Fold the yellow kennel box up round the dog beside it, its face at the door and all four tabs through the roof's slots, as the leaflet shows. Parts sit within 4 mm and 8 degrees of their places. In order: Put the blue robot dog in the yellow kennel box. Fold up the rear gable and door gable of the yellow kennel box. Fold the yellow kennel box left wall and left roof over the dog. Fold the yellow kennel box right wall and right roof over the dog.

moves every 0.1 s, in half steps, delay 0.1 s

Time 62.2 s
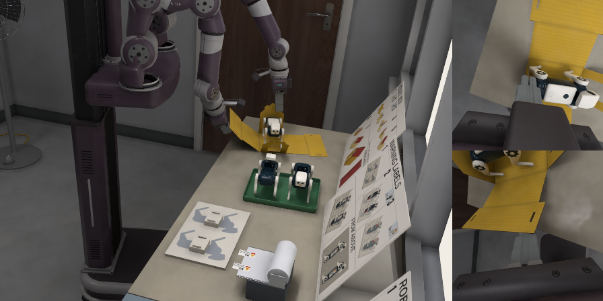C529 R507689642532582547514545412009e482572615 L553682679511599500498500400001e505571689

R548480473514504496533
R545488471516504496500
R545492471516504496522
R543496470516504496500
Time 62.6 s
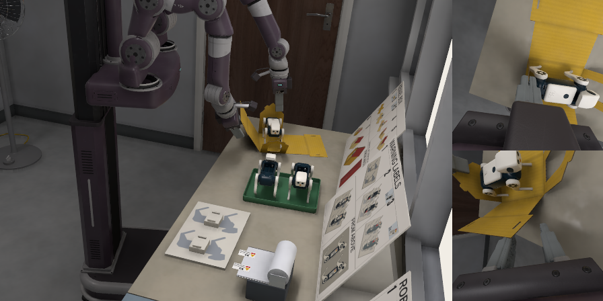C529 R517686636535576555513554417064e487573605 L553682679511599500498500400001e505571689

R543500470516504496522
R546502473514502496500
R546498481510500499508
R538494490503488499500
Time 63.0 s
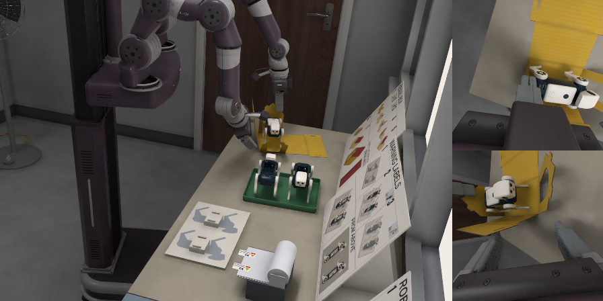C529 R527686631537569562513563423094e492578598 L553682679511599500498500400001e504571689

R528494496497474498500
R520496498492466498500
R517494498490466497496
R515492502487468495500
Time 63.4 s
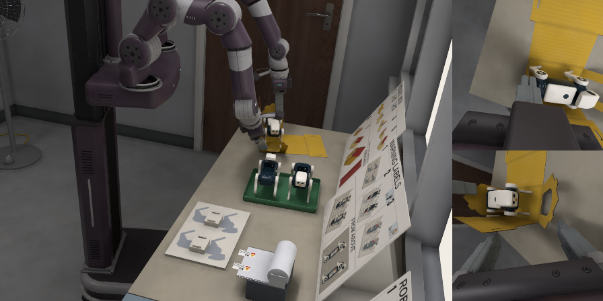C529 R533685630523571566531559426090e496578597 L553682679511599500498500400001e504571689

R514490504483470493496
R514486508482472492500
R512484512480474491493
R508484514480474491500
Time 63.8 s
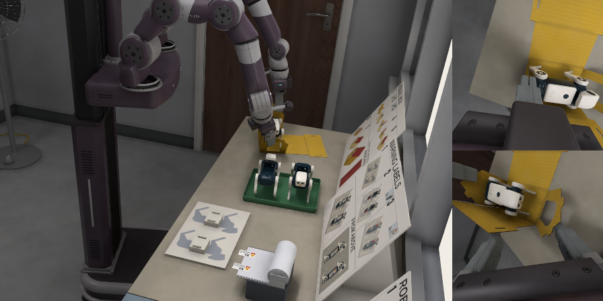C529 R536683631514579560551547427079e498575601 L553682679511599500498500400001e504571689

R506486517480472491493
R507486520483472490500
R505486524485470489493
R505490526489470491500
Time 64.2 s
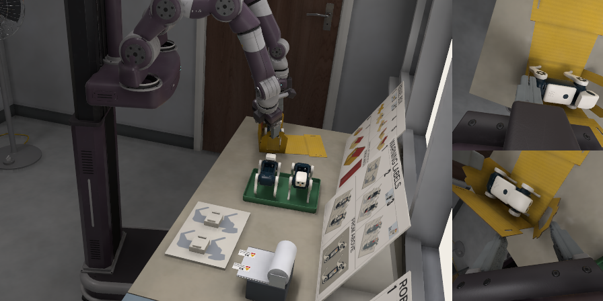C529 R538680635508585552569533435065e497571607 L553682679511599500498500400001e504571689

R504494528492470493490
R504496525497472498500
R506496522501482503490
R511498513502504504500
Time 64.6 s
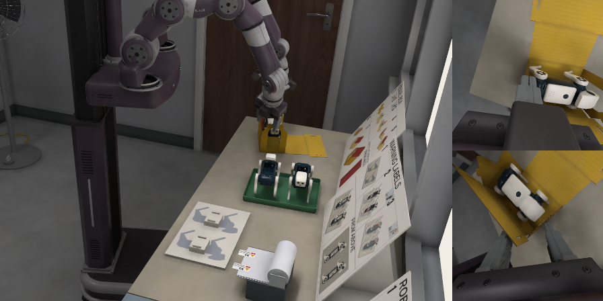C529 R539680640500587550581530449045e500572611 L553682679511599500498500400001e504571689

R512500507505520503500
R507500504503518502500
R502498501
hold
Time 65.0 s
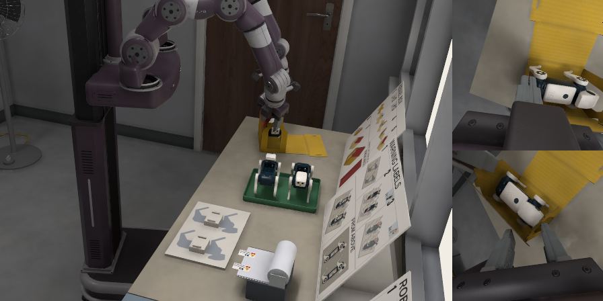C529 R541680641503586551574532442045e500572611 L553682679511599500498500400001e504571689

hold
R504500500
R509502501
R509504501
R506504501
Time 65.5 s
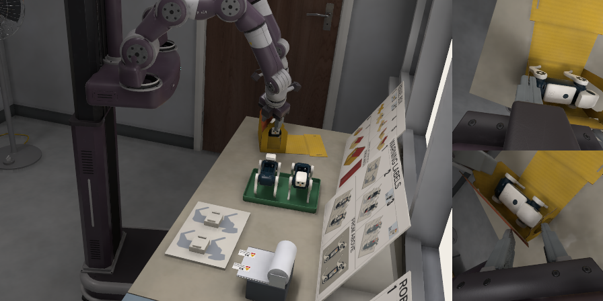C529 R543680641503586551574532442045e501573611 L553682679511599500498500400001e504571689

R506504501
R506504501
R504504500
R503504499
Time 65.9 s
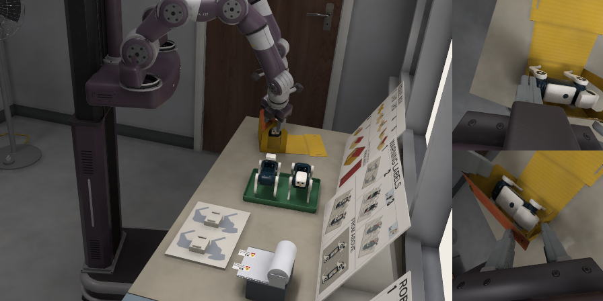C529 R544681641503586551574532442046e502575611 L553682679511599500498500400001e504571689

R502504501
hold
hold
R498498499
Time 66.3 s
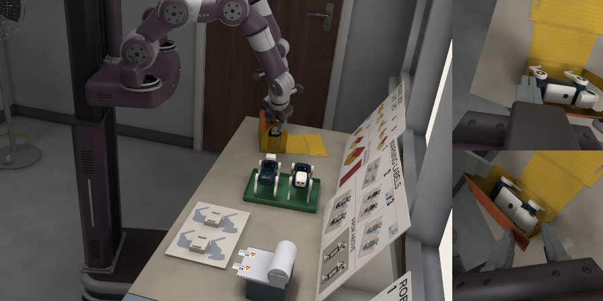C529 R545682641503586552574533442045e502575611 L553682679511599500498500400001e505571689

R498492499
R498476496
R499464495500502500507
R511462493504510500500
R527468493510516503500
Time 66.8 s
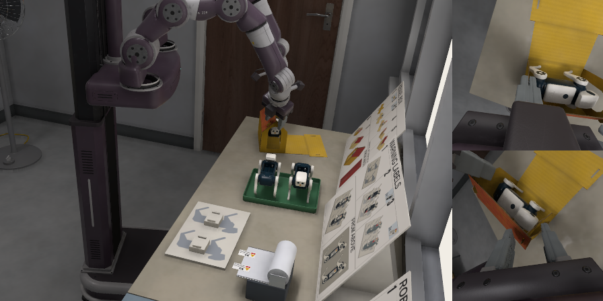C529 R545677640504585552574532440052e500571610 L553682679511599500498500400001e504571689

R546482492514524504500
R560494493516530505500
R564500493519532504500
R564504493519532504500
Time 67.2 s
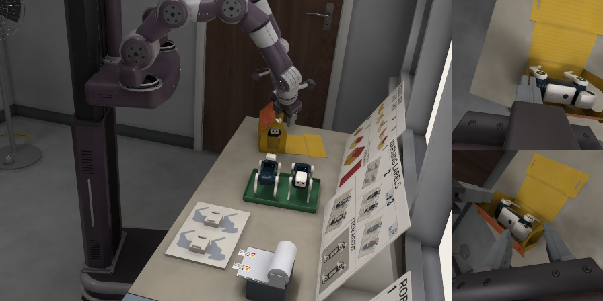C529 R556674639512580559560542432052e504576607 L553682679511599500498500400001e504571689

R557514494517534503500
R551524495517534503500
R549532496517534503500 L497496501
R547536495517534503500 L497494501
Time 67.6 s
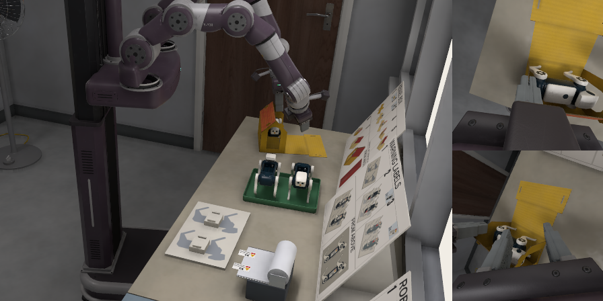C529 R569678637524573564541553425052e508586604 L553682679511599500498500400001e504570689

R544538496517534503500 L497488501499500497500
R544538496518534501500 L495484501
R545538494518534501500 L493480500500500496500
R545538494517534503500 L493478500499500495500
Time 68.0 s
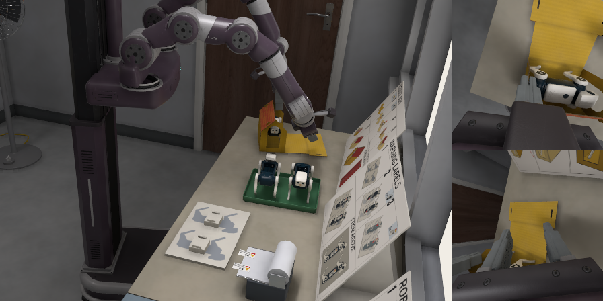C529 R579686636538565566520563425052e511598603 L553680679512599500498500400001e503568689

R544538496517530503500 L496480500499500495500
R539538500515526502500 L495484501
R531538506509518501500
R523532516503510499500 L497496501500500500500
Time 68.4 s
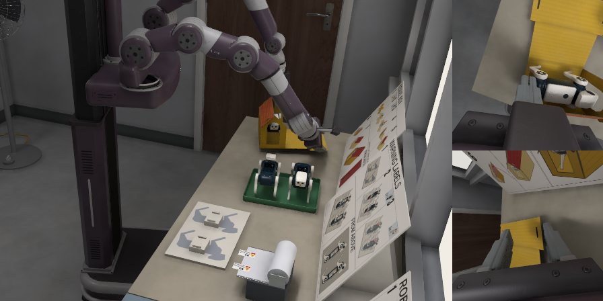C529 R588695636549559564504572431052e512611604 L552677679515599499498500400001e501565690

R515522522
R508510526
R503502523500502500500
R500500516
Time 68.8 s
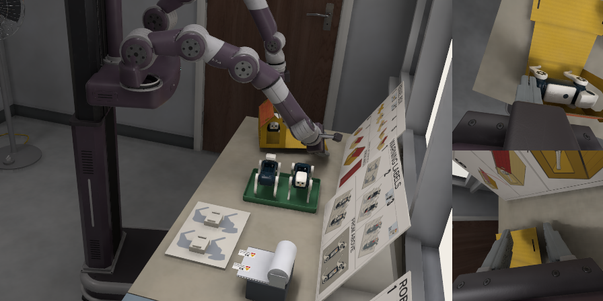C529 R592699641551559563502572431052e513616607 L552677679515599500498500400001e501565690

R498500508 L500504500499500502500
L502510501
L502516501500500504500
L503516499500500504500
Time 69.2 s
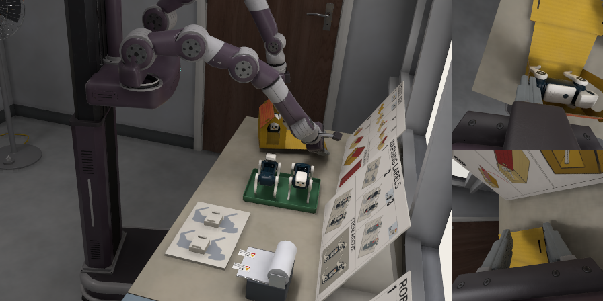C529 R592700642551559563501573431052e513616608 L553678679514599499498500400001e502567689

L503516499500500504500
L502512501
L500508500499500502500
L498504499499500502513
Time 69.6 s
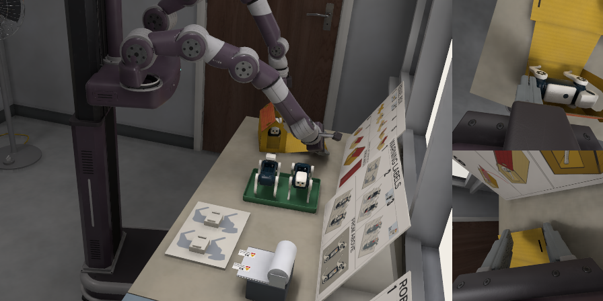C529 R592700642551559563501572431052e513616608 L553682679511599499498500400001e504570689

hold
hold
hold
L497494501500500500526
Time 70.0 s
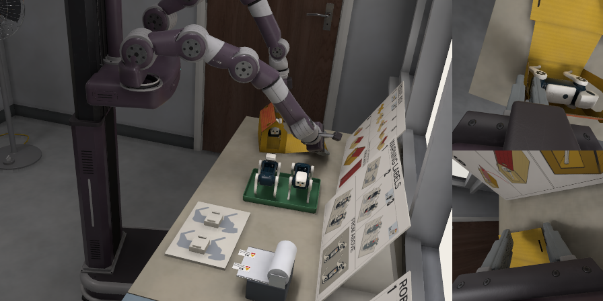C529 R592700642551559563501572431052e513616608 L553683678510599499498499400014e505571689

L497480501
L498464499
R497496501 L496450495501500498500
L490444489500500496500
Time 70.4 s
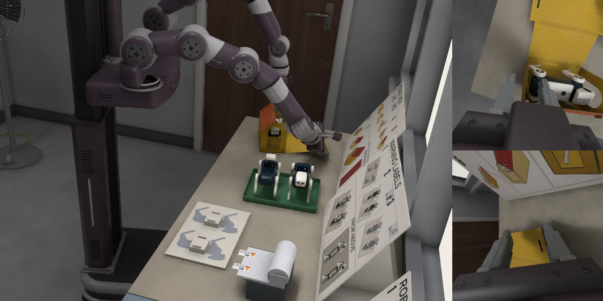C529 R592700642551559563501573431052e513616608 L553677678511599499498499400040e502566689

L475456483500500493500
L460474477500500493500
L448498474500500493500
L443516474500500493500
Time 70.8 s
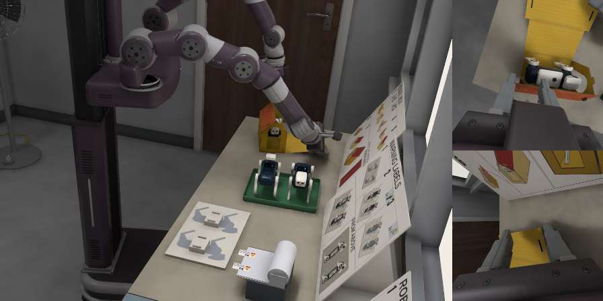C529 R592699642551559563501573431052e513616608 L547670674516599499498500400040e495559687

L455530478500500493500
L471538486
L485534494499500497500
L494524499
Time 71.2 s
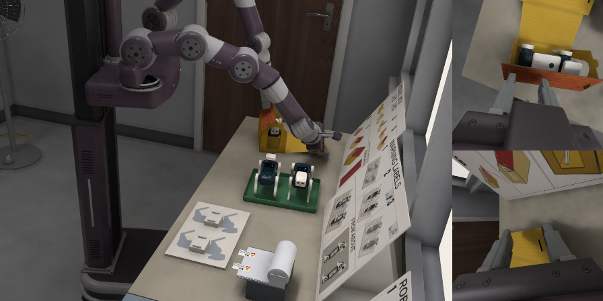C529 R592699642551559563501573431052e513616608 L539677670520598500498500400040e494561683

L496510500
hold
L497498501
hold
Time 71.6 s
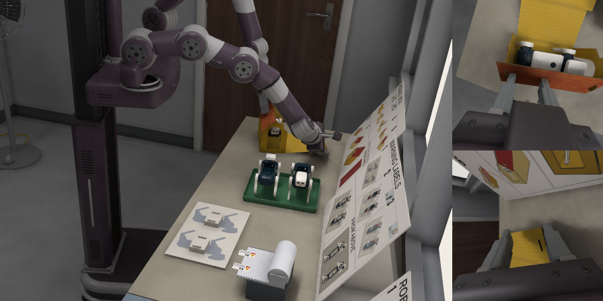C529 R592699642551559563501573431052e513616608 L539679670521598499498500400040e494562683

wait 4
R496498502
hold
hold
R497496501
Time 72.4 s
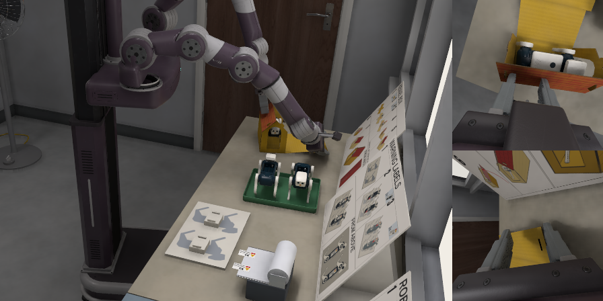C529 R592700642551559563501572431052e513616608 L539679670521598499498500400040e494562683

R496486502497496498500 L499502502
R492470507493488496500 L499508502500498500500
R485456510489482496500 L499510502
R478448510487480495500
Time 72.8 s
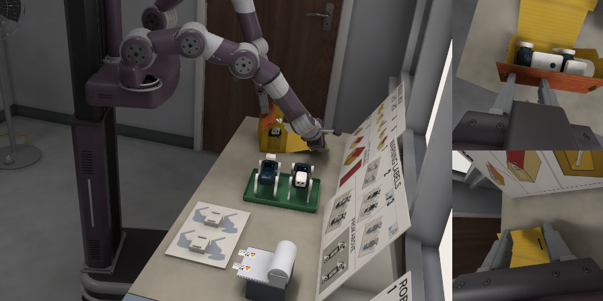C529 R590694643548561564509569428052e513610608 L539679670521598500499500400040e495563683

R472446509485476494500
R464446509483472493500
R459450511484472491500
R455454511484472491500
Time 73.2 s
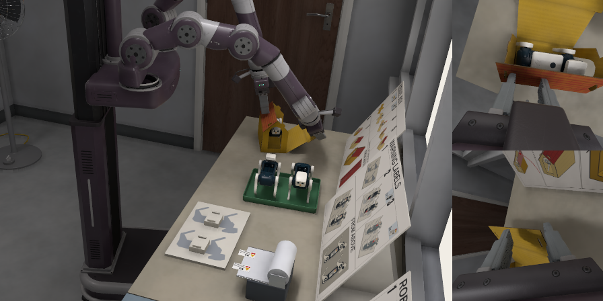C529 R583683644540565565526559424052e511596609 L540679670522598500499500400040e495563683

R448458509484470491500
R444462509484470491500
R438470508486470492500
R435474508486470492500
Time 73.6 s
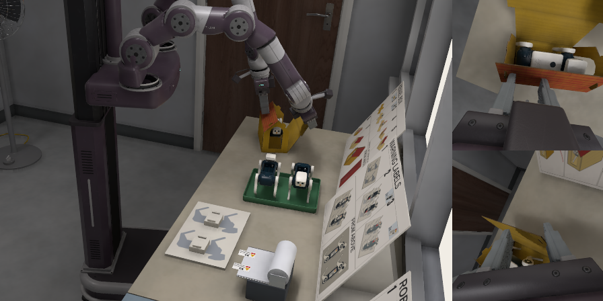C529 R572675645531570564546548425052e506583609 L540679670522598500499500400040e495563683

R436480507488472493500
R439486506490476494500
R444492504491478492500
R449494505491478492500
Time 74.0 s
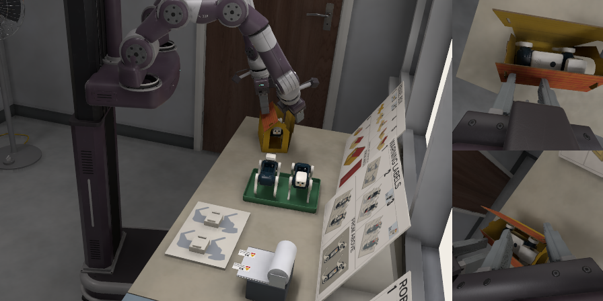C529 R559672646525573563562538432052e501575610 L540679670522598500499500400040e495563683

R456496504492482493500
R460498505493486496500
R463500504494486494500
R466504503492486493500
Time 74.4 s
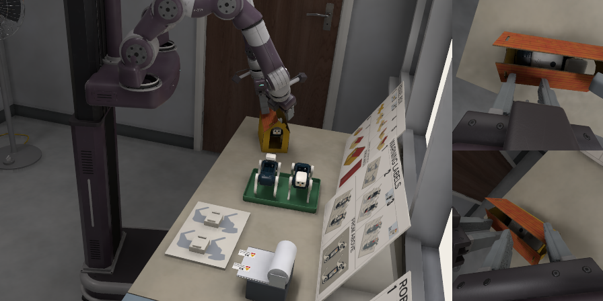C529 R550671647521575562572531438052e497571611 L540679670522598500499500400040e495563683

R468506502495488493500
R473508503497490494500
R477510503498492496500
R486512504498494496500
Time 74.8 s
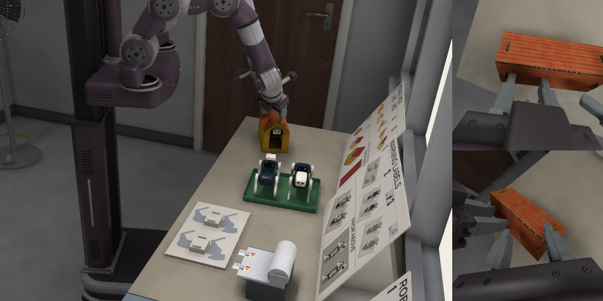C529 R545673647520576561578525443052e495570611 L540679670522598500499500400040e495563683

R492512502
L497508501
hold
R495508501
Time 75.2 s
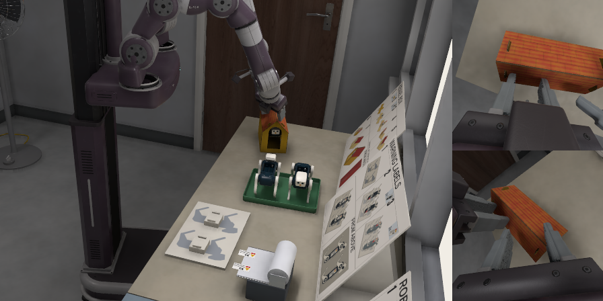C529 R544674647522576561579523444052e495570612 L540679670522598500499500400040e495563683

hold
R495506501
R495504501
R495494497 L497506501
R495480493 L496504500
R496460479501500503528 L492494502
R490446462 L486482504
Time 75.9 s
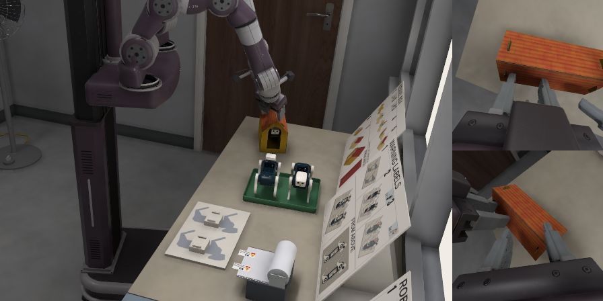C529 R544671646521576561579524444052e493567610 L539679670521598500499500400040e494562683

R482440448 L477462512500498500540
R475440439 L465444524
R475448444 L459432539
R482462459 L459430550
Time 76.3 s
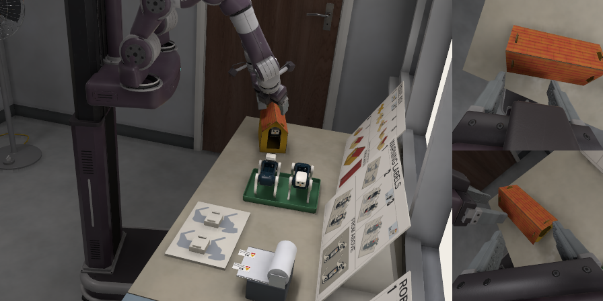C529 R540658634521576561579524444080e486558604 L534670673521598500500500400080e486552688

R493478477 L465440549
L474458536
L485474521
hold
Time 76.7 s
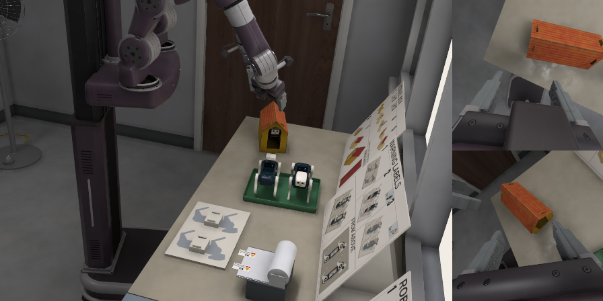C529 R539655630520576561579525444080e485556602 L528659682522598499500499400080e478544694

hold
hold
L497498501
R497498501
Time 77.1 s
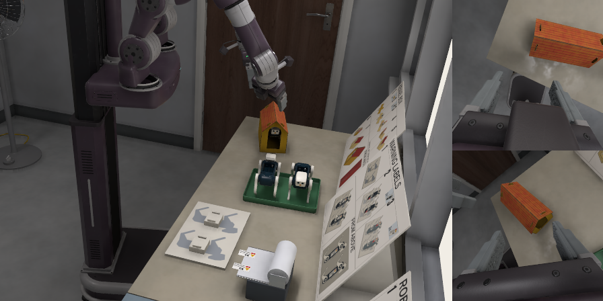C529 R539655630520576561579525444080e485556602 L527658682521598500500500400080e478544694

hold
hold
hold
hold
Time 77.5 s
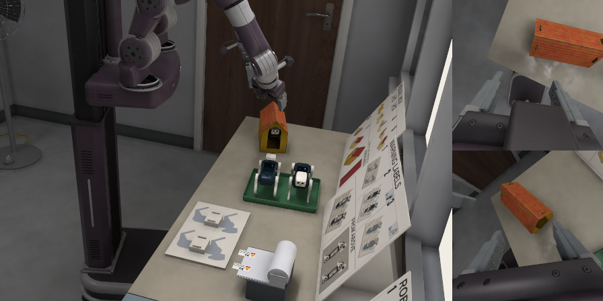C529 R539655630520576561579525444080e485556602 L527658682521598500500500400080e478544694

hold
hold
hold
hold
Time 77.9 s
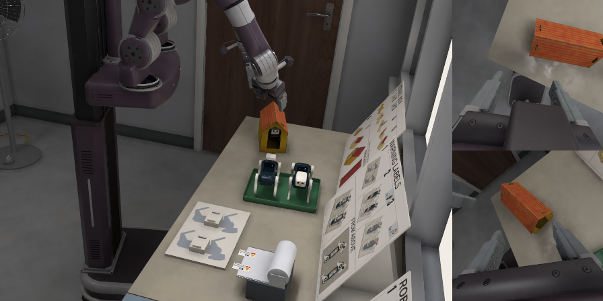C529 R539655630520576561579525444080e485556602 L527658682521598500500500400080e478544694

done
